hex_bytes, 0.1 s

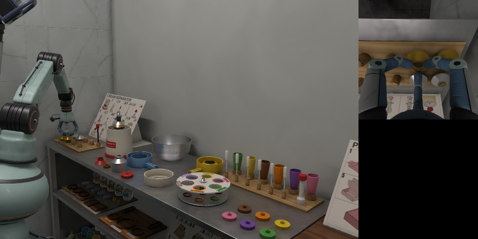R -647 521 1975, 0 100 0, -23 0 97, 23, tips 0 -21 132, 16 9 132, -17 9 132. Base. Camera 567, 0 20 98, 100 -1 0

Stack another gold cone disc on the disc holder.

7A67AA725800800800F0C80080F7FB7F27F97F780E7F87F7800800800
